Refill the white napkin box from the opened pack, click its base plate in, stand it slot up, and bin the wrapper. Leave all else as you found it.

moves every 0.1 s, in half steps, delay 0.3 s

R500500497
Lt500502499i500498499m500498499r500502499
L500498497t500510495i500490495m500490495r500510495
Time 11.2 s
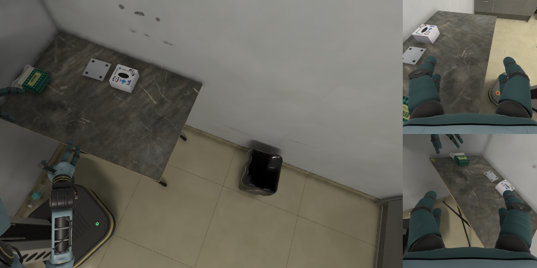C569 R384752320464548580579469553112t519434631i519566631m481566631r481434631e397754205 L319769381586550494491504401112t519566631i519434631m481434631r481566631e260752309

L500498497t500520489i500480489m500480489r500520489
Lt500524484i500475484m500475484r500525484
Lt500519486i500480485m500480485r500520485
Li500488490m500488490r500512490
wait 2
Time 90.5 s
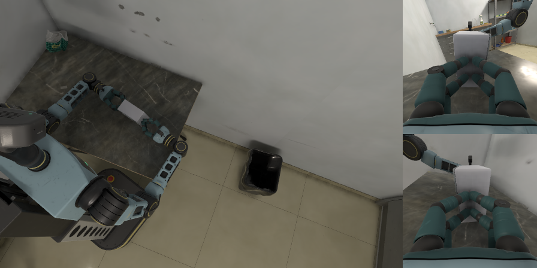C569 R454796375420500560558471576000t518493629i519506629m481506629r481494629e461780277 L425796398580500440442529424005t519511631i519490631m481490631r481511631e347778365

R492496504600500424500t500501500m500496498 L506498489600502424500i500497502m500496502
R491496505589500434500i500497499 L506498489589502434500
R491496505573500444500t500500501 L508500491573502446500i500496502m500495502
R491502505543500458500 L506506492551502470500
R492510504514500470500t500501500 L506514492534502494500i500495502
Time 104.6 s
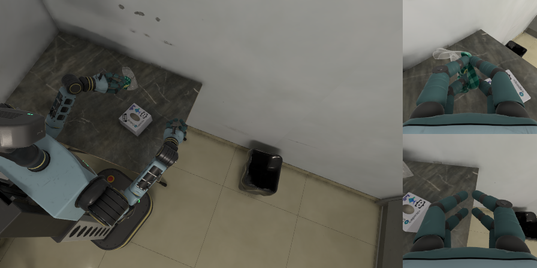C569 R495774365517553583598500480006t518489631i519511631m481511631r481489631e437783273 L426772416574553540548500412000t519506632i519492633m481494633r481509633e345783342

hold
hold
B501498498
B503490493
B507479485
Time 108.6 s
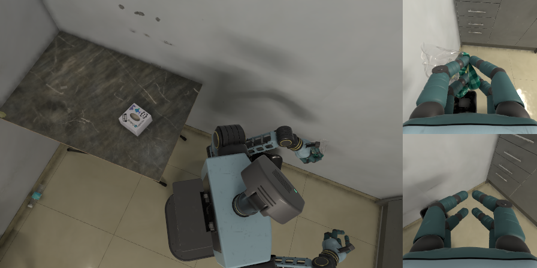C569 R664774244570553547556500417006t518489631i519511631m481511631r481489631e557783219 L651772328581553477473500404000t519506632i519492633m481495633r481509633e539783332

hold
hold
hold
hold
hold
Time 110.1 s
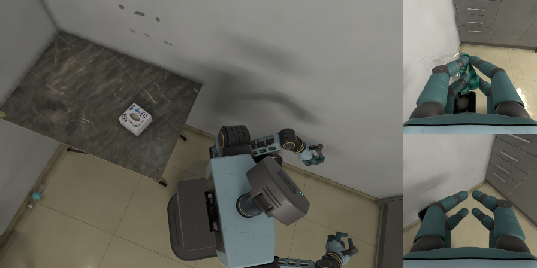C569 R666774242571553546555500416006t518489631i519511631m481511631r481489631e560783218 L653778327580555477474499404000t520506632i519492633m481495633r481509633e542783332

L456640528501480521500
L456640528502480523500
L455640525502480523500
L455640525502480523500
L457638527501480521500
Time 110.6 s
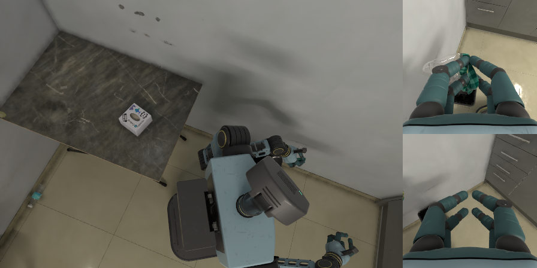C569 R666774242571553546555500416006t518489631i519511631m481511631r481489631e560783218 L644807334573567488487496401000t520506632i519492633m481495633r481509633e530781327

L456640528501480521500
L456640528501482521500
L457640527502482523500e522504495
L457638527502480523500e533506498
L457638527502480523500e543508499
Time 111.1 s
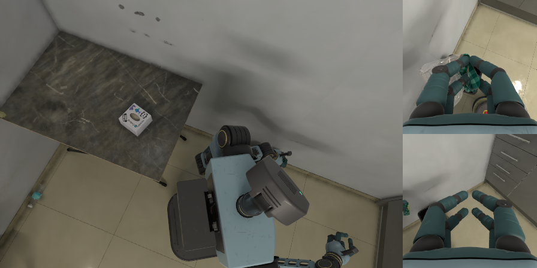C569 R666774242571553546555500416006t518489631i519511631m481511631r481489631e561783218 L635838340563578498503495400000t520506632i519492633m481495633r481509633e527781322

L457638527501480521500
L457634527501482521500
L464614522500484518500
L470588517501488514500
L481552510502492510500
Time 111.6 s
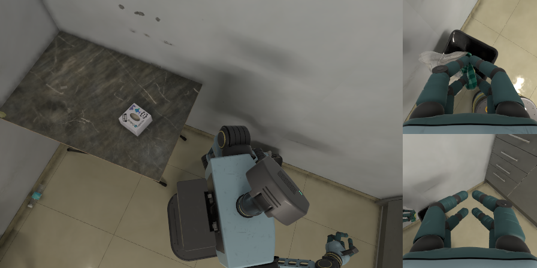C569 R666774242571553546555500416006t518489631i519511631m481511631r481489631e560783218 L626869346549587507517498402000t520506632i519492633m481495633r481509633e535782322

hold
hold
hold
hold
hold
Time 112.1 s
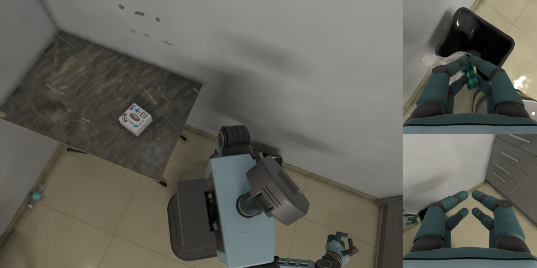C569 R666774242571553546555500416006t518489631i519511631m481511631r481489631e560783218 L621884349541590511524500403000t520506632i519492633m481495633r481509633e545783324

hold
hold
hold
hold
hold
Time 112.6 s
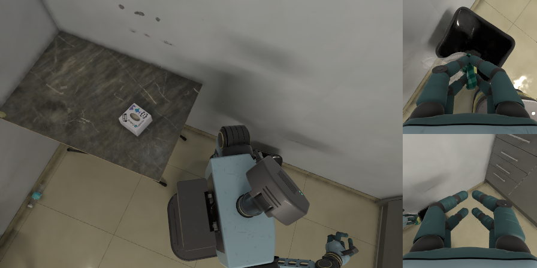C569 R666774242571553546555500416006t518489631i519511631m481511631r481489631e560783218 L621884349541591511524500403000t520506632i519492633m481495633r481509633e545783323

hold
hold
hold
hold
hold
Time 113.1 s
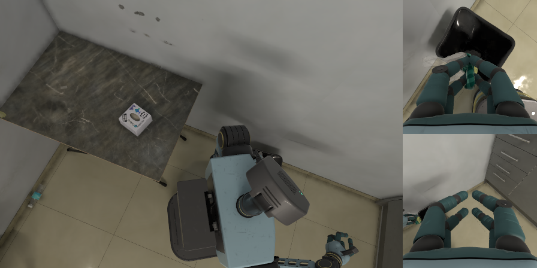C569 R666774242571553546555500416006t518489631i519511631m481511631r481489631e560783218 L621884349541591511524500403000t520506632i519492633m481495633r481509633e545783323

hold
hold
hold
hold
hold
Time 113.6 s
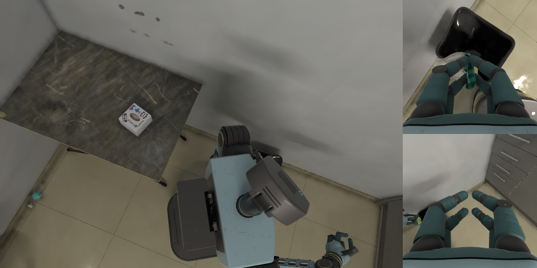C569 R666774242571553546555500416006t518489631i519511631m481511631r481489631e560783218 L621884349541591511524500403000t520506632i519492633m481495633r481509633e545783323

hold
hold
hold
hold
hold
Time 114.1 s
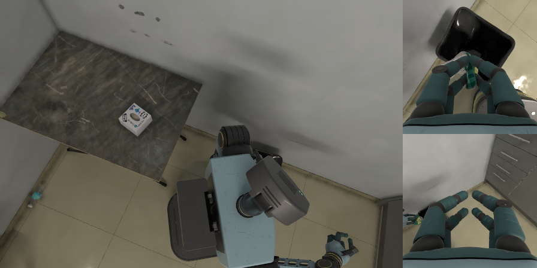C569 R666774242571553546555500416006t518489631i519511631m481511631r481489631e560783218 L621884349541591511524500403000t520506632i519492633m481495633r481509633e545783323

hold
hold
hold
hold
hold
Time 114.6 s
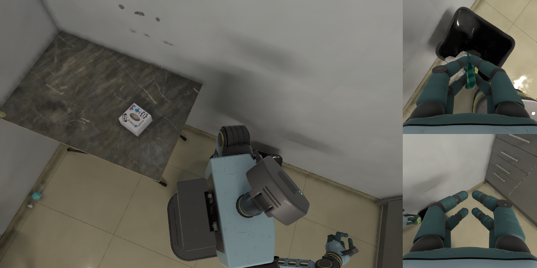C569 R666774242571553546555500416006t518489631i519511631m481511631r481489631e560783218 L621884349541591511524500403000t520506632i519492633m481495633r481509633e545783323

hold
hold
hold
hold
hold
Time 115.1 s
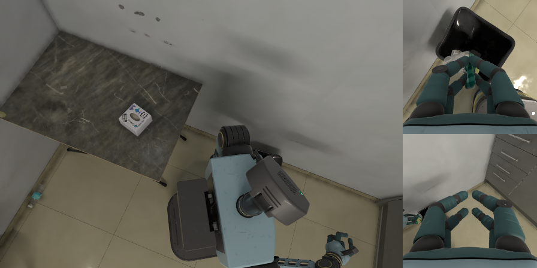C569 R666774242571553546555500416006t518489631i519511631m481511631r481489631e560783218 L621884349541591511524500403000t520506632i519492633m481495633r481509633e545783323

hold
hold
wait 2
L501500498
L511500496
L525498492
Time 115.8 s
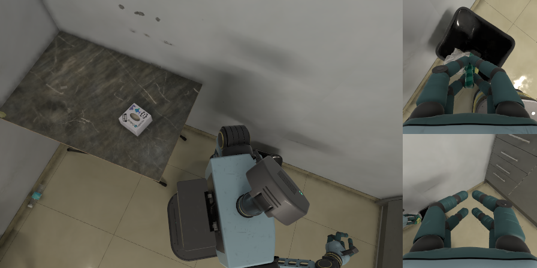C569 R666774242571553546555500416006t518489631i519511631m481511631r481489631e560783218 L621884349541591511524500403000t520506632i519492633m481495633r481509633e545783323

L541498485
L555500481498502499500
L563506477499510494500
L565510478501516490500
L554512482502520486500
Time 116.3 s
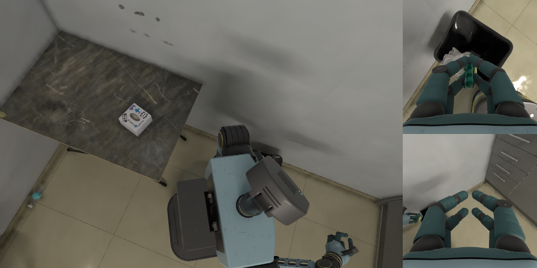C569 R666774242571553546555500416006t518489631i519511631m481511631r481489631e560783218 L626884348541591511524500403000t520506632i519492633m481495633r481509633e549783323

L539510488502518488500
L521506494502512491500
hold
hold
hold
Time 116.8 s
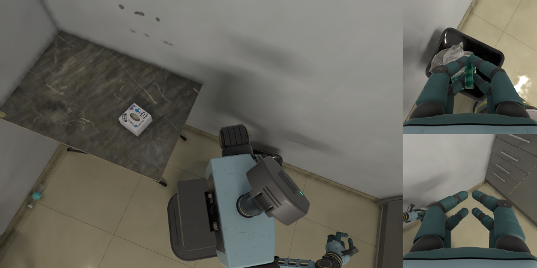C569 R666774242571553546555500416006t518489631i519511631m481511631r481489631e560783218 L638887344548587506513500401000t520506632i519492633m481495633r481509633e561781328

hold
hold
L500496500t498478487i500535477m500532478r500468479
L500494500t499499499i500512494m500509495r500490495
L498492499t499530504i500470503m500467503r500530503
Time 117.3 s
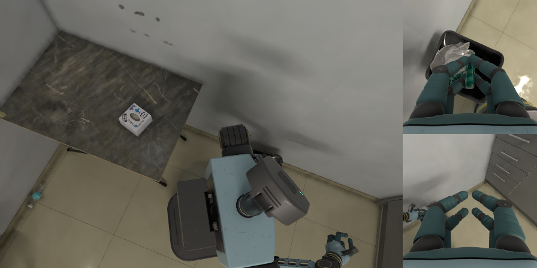C569 R666774242571553546555500416006t518489631i519511631m481511631r481489631e560783218 L639887343550587506512500401000t520506632i519492633m481495633r481509633e563781329

L498492499t499553501i500452501m500446500r500553499
L498492499t499551499i500443497m500442497r500556497
L498490499t499534495i500462495m500462495r500536495
L496486499t499513496m500483496r500515496
L490476499
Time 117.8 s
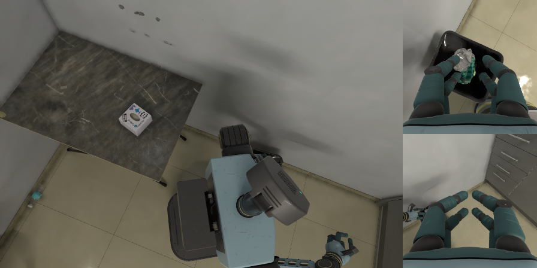C569 R666774242571553546555500416006t518489631i519511631m481511631r481489631e560783218 L639886343550587506512500401061t519541636i519464637m481463636r481539636e562781328

L483450499t500501499i500498499
L476426498e414510475
L474408497
L474404497
L474402497
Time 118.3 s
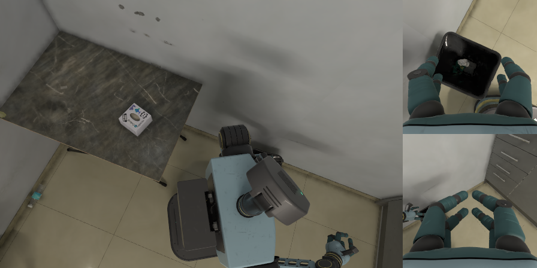C569 R666774242571553546555500416006t518489631i519511631m481511631r481489631e560783218 L637880343550587506512500401109t518563631i519437631m481437632r481563631e555782326

L473404498
L474402497
L474406497
L478420498
L483438499
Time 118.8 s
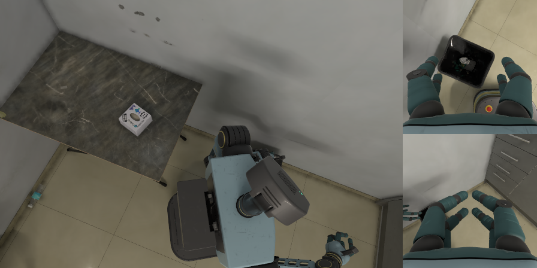C569 R666774242571553546555500416006t518489631i519511631m481511631r481489631e560783218 L631859343550587506512500401110t518563631i519437631m481437632r481563631e537782320

L490462499
hold
hold
hold
hold
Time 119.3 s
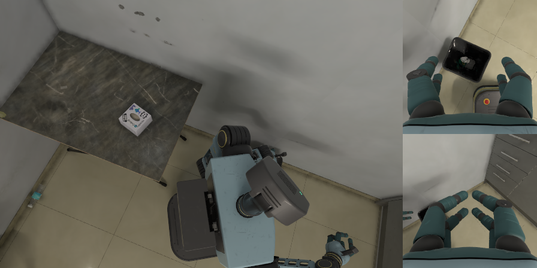C569 R666774242571553546555500416006t518489631i519511631m481511631r481489631e560783218 L627845342550587506512500401110t518563631i519437631m481437632r481563631e529780316

hold
hold
hold
hold
hold
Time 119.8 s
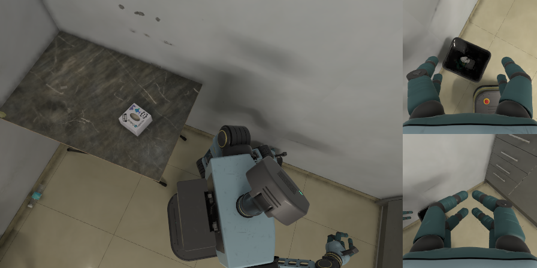C569 R666774242571553546555500416006t518489631i519511631m481511631r481489631e560783218 L627845342550587506512500401110t518563631i519437631m481437632r481563631e529780316

hold
hold
hold
hold
hold
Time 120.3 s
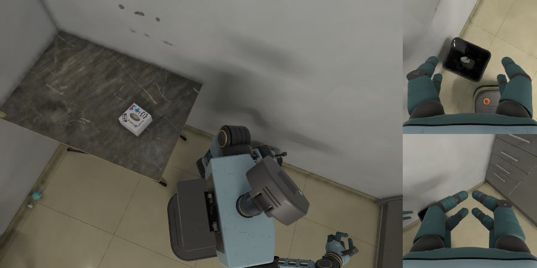C569 R666774242571553546555500416006t518489631i519511631m481511631r481489631e560783218 L627845342550587506512500401110t518563631i519437631m481437632r481563631e529780316

done
